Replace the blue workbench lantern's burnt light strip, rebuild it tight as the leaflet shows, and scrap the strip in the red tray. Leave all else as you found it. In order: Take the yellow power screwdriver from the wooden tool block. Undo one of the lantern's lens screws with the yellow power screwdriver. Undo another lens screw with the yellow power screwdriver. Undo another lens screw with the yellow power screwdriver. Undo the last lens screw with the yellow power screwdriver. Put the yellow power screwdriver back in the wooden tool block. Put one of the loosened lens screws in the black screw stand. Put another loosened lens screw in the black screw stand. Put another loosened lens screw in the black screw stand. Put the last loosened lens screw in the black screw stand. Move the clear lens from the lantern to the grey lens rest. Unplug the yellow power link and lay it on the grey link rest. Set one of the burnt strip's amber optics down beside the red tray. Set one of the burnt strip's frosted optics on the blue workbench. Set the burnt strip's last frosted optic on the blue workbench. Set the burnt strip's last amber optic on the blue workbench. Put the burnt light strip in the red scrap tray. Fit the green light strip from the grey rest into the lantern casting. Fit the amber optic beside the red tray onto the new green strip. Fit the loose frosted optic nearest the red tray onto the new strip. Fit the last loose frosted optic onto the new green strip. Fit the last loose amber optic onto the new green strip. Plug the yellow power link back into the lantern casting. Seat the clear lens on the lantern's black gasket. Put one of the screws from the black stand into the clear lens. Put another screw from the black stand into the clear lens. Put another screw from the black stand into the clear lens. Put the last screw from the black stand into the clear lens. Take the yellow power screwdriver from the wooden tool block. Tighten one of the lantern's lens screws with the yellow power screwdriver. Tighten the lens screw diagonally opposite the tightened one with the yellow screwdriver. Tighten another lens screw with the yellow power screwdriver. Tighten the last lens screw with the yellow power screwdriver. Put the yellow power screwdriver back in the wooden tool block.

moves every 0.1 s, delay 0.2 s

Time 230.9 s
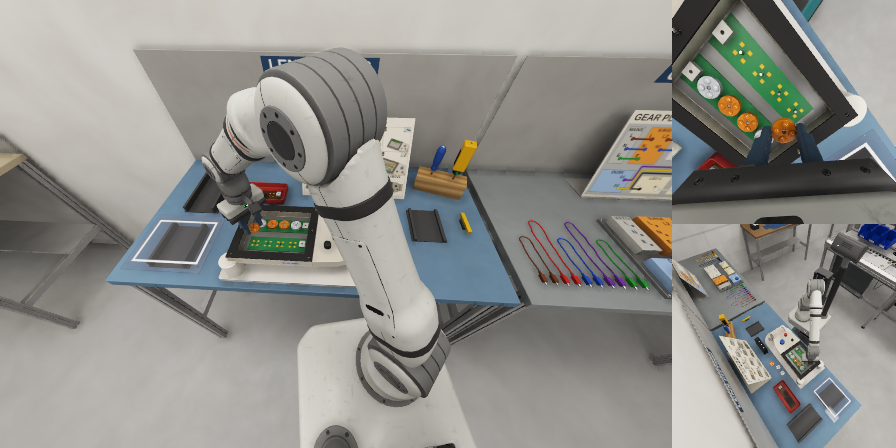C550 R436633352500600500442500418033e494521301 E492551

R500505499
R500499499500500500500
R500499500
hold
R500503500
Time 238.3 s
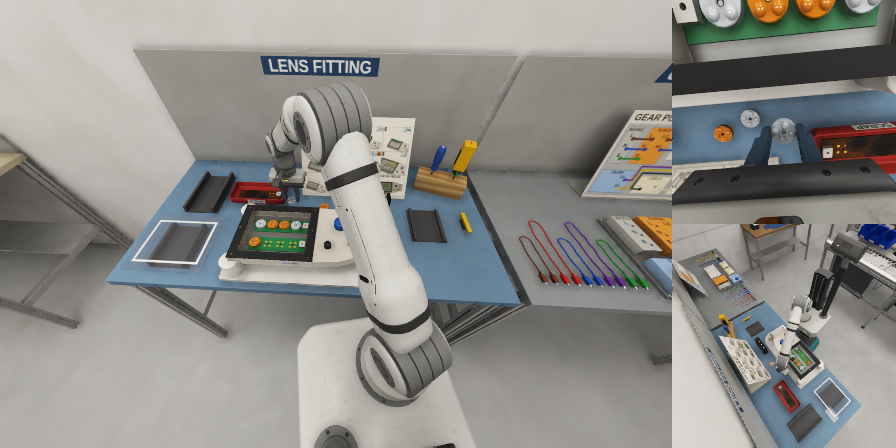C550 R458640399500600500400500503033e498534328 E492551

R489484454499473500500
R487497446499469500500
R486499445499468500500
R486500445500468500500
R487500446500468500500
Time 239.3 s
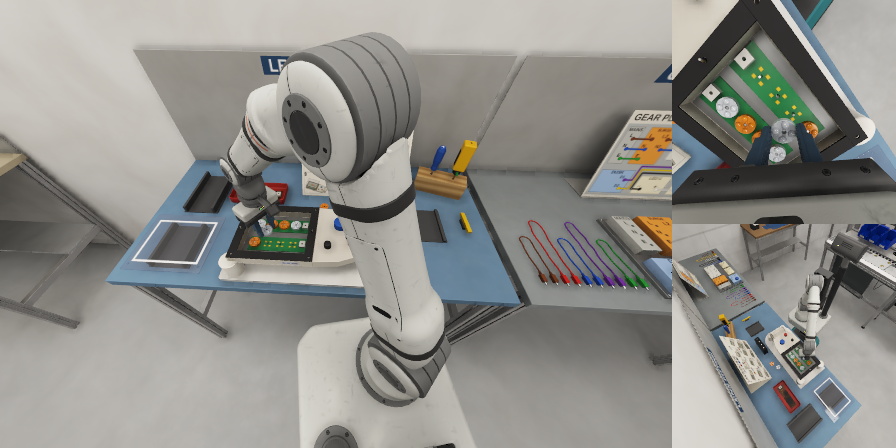C550 R446633351501600500443501418033e500519299 E492551

R500507499
R500500500
hold
hold
hold
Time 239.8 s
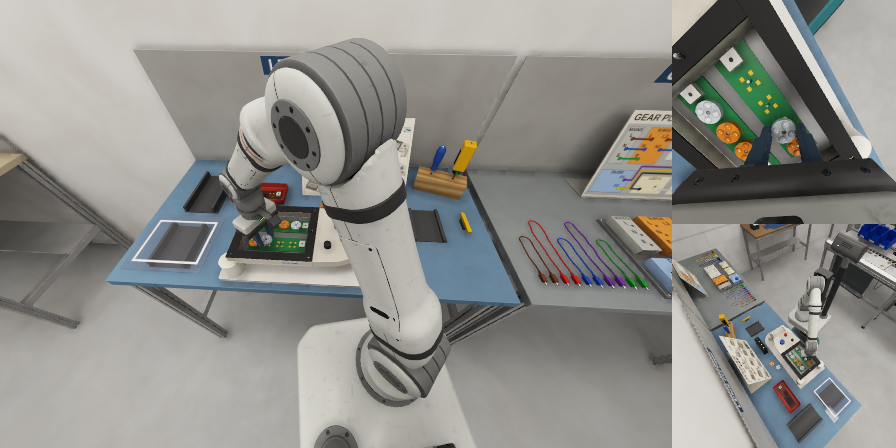C550 R445638349501600500445501416033e499520300 E492551

R500503500
R499506501
R499507501
R500507500
R500507500
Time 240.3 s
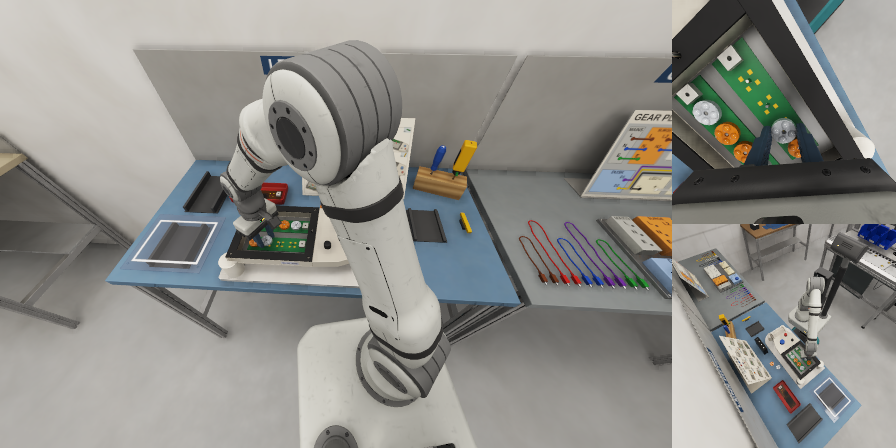C550 R445640349501600500445500416033e497520301 E492551

R500507500
R500505500
hold
hold
R500501500
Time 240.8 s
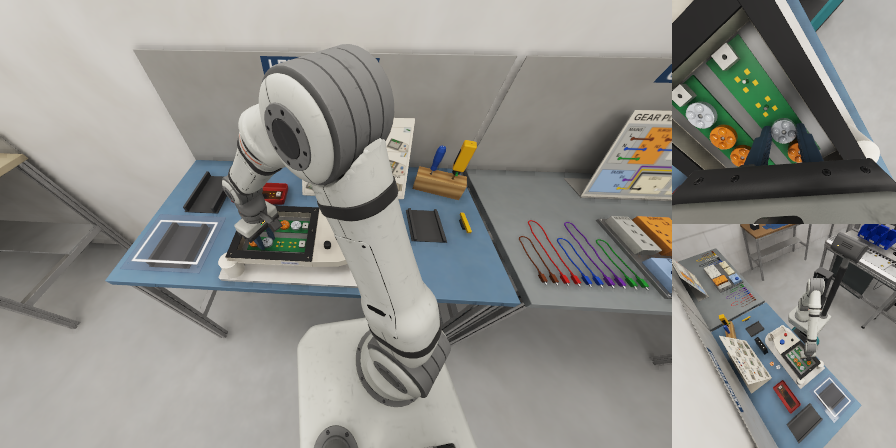C550 R445642349500600500445500416033e496521302 E492551

R500498500
hold
hold
R500498500500500500515
R500498500500500500511
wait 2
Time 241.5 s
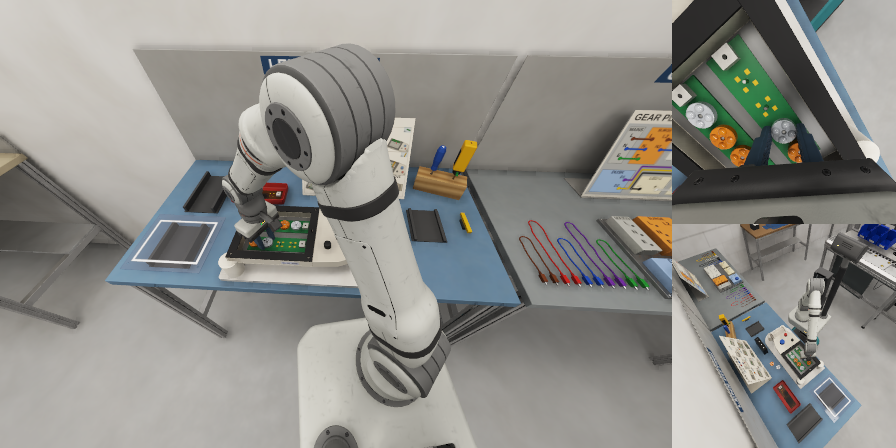C550 R445642349500600500445500416038e497521302 E492551

R500498500
R500489500
R502478502500501500500
R508473513500508500500
R515475527500516500500
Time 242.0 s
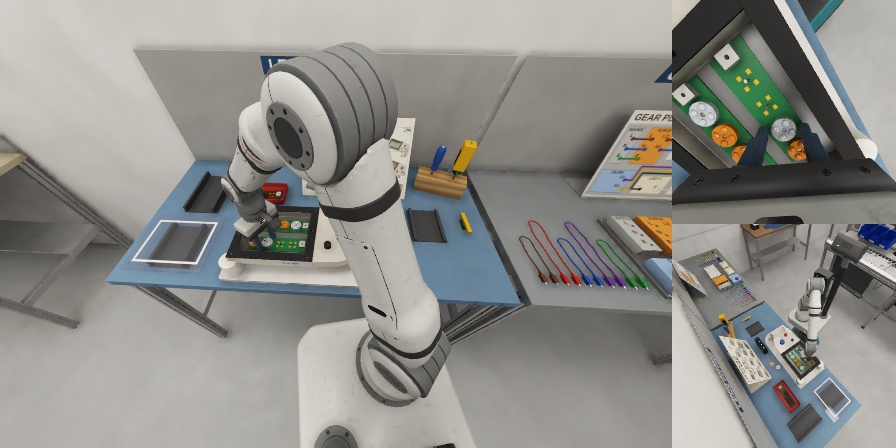C550 R445639349501600500445500416044e499519300 E492551

R522485541500524500500
R527495549500530500500
R530500552500532500500
R530500553500532500500
R530500553500532500500
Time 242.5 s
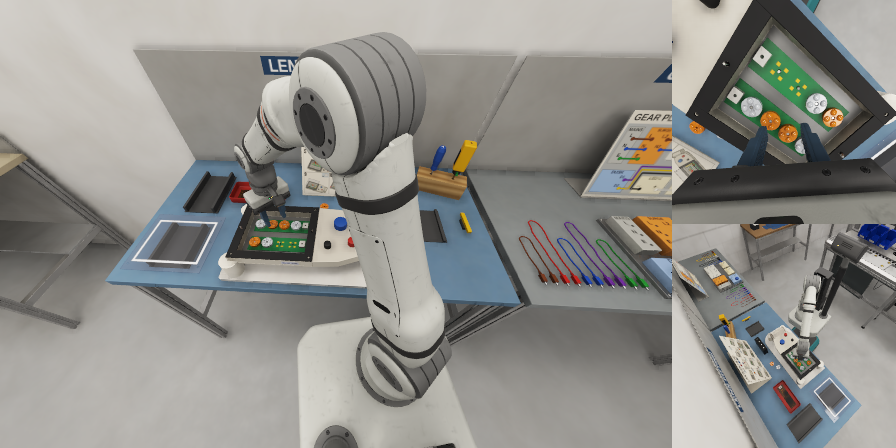C550 R455630368500600500418500443044e504520307 E492551

R529503552500532500500
R527512549501529499500
R523524542501525499500
R514541525501515500500
R505552509501506500500
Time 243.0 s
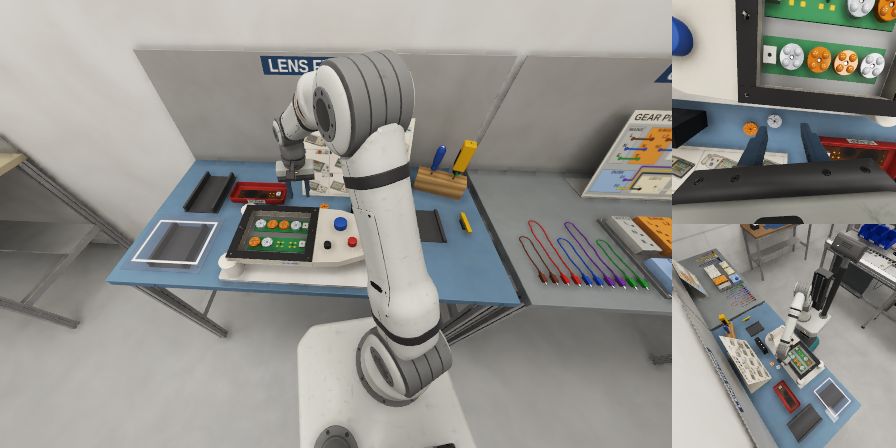C550 R470634394501600499400500496044e506529324 E492551

R500546501
R499533499
R500516499
R500505499
hold
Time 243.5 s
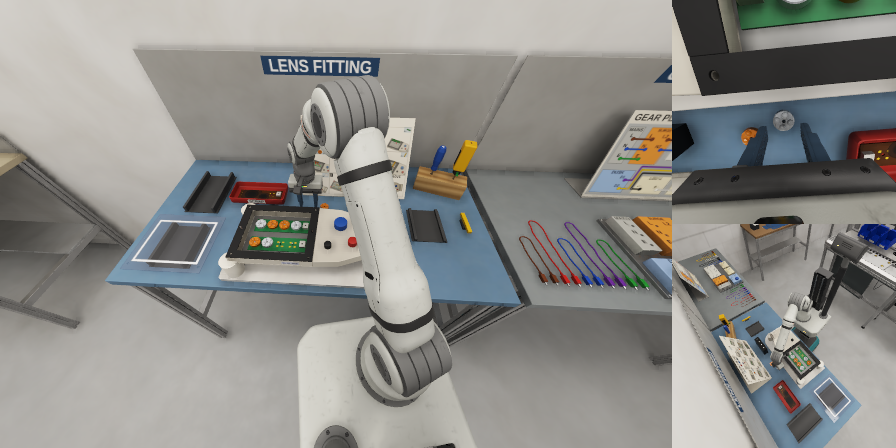C550 R473655399501600500400501506044e502536333 E492551

hold
R500506500
R500512499
R500514499
R500511500
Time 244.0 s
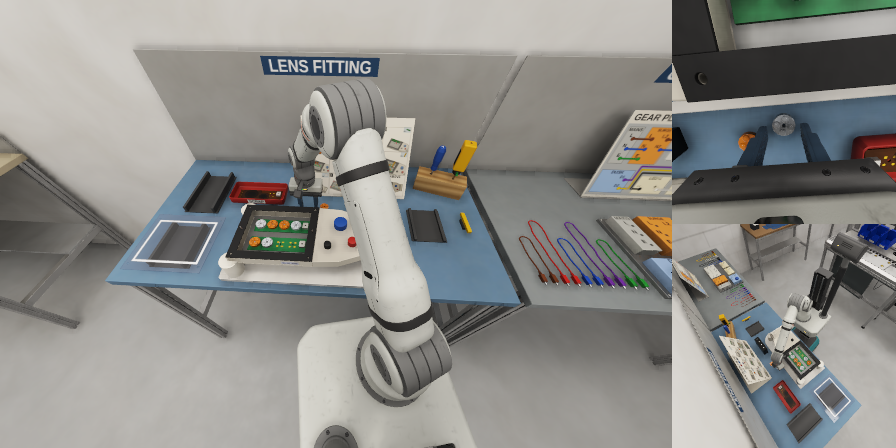C550 R473657399501600500400501505044e502537334 E492551

R500506500
R500502500
hold
hold
R500500500500500500493
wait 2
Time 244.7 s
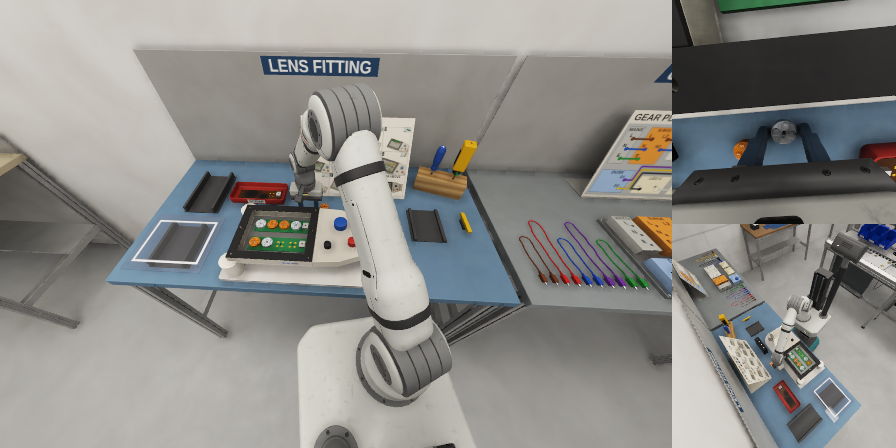C550 R473661398501600500400501505044e501539335 E492551

R500499500500500500493
hold
R500499500500500500493
hold
hold
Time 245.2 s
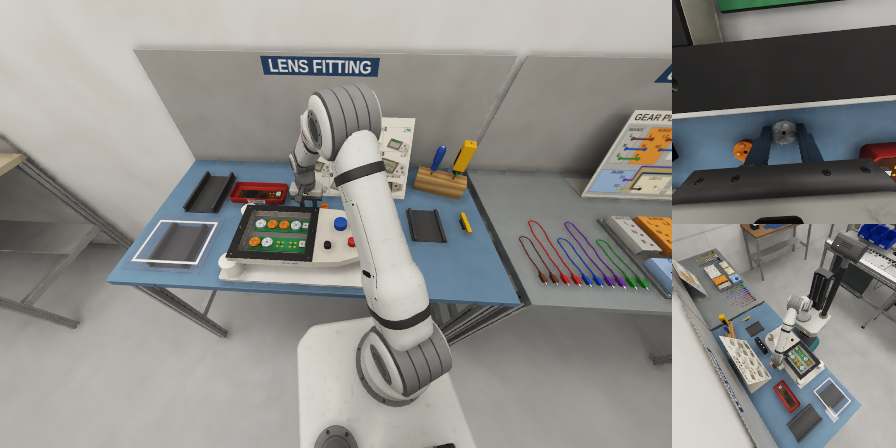C550 R473660398501600500400501505033e501539335 E492551

R500498500
R500489500
R500476500
R500459499
R500447498500499500500
R497443490499495500500
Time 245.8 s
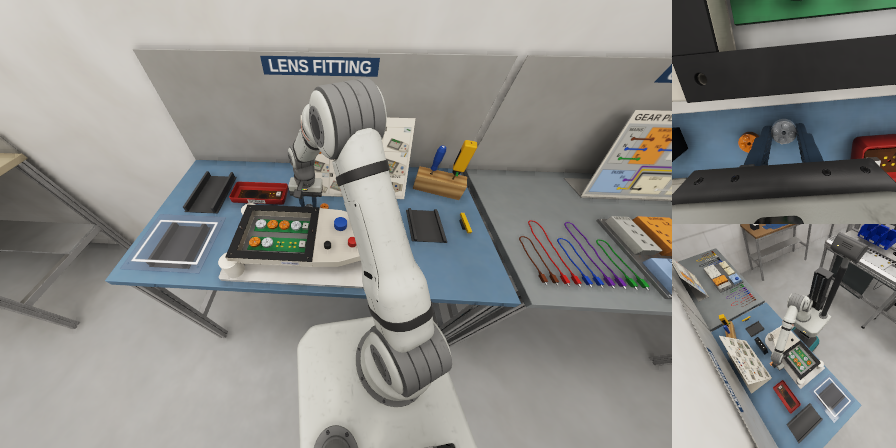C550 R473651399500600500400500505033e503535331 E492551

R494447480499489500500
R488467466500479500500
R483487453500472500500
R481498446499468500500
R481500446499467500500
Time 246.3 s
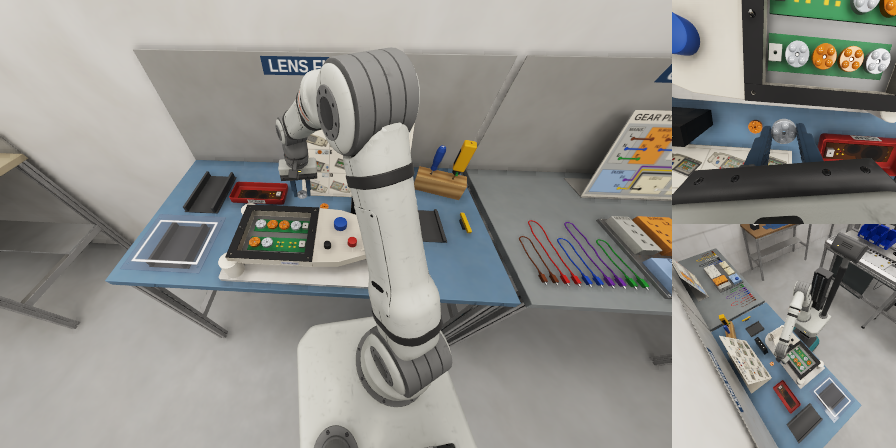C550 R468630385500600501403500477033e507523315 E492551

R481500446500468500500
R480501446500468500500
R481504448499469500500
R484510454499472500500
R489518470499482500500
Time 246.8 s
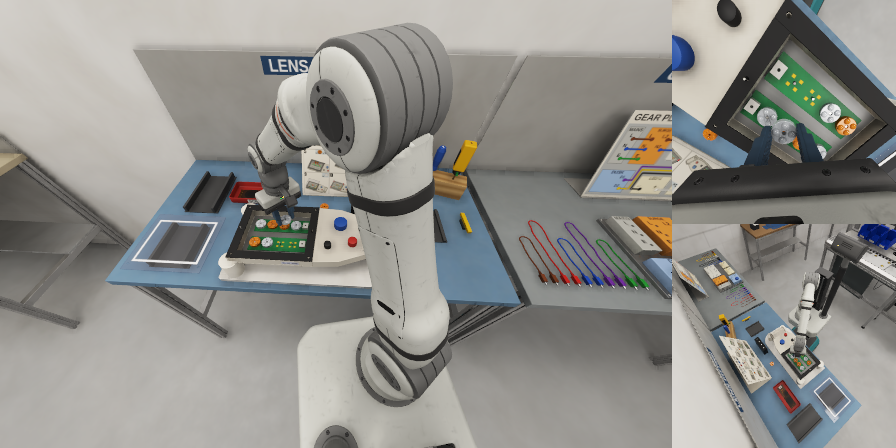C550 R458631357500600500432501427033e507517299 E492551

R495522486499492500500
R499516497
R500506500500499500500
hold
hold
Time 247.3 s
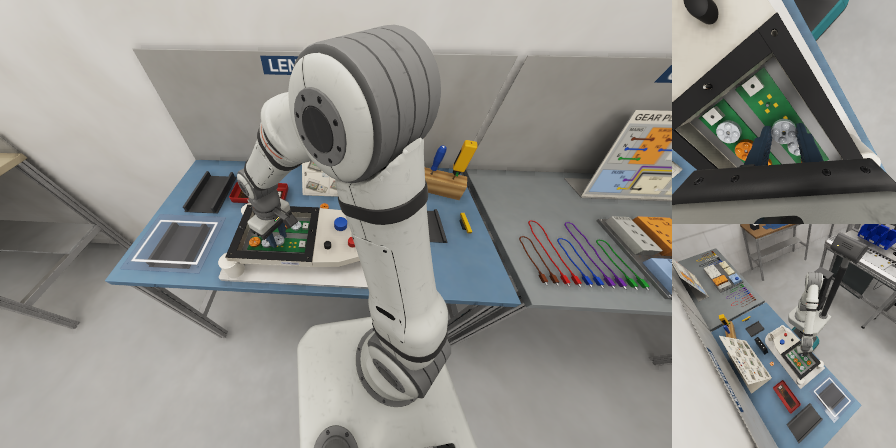C550 R455638348501600499446500416033e504517298 E492551

R500503500
R500505499
R500507499
R500507500
R500507500
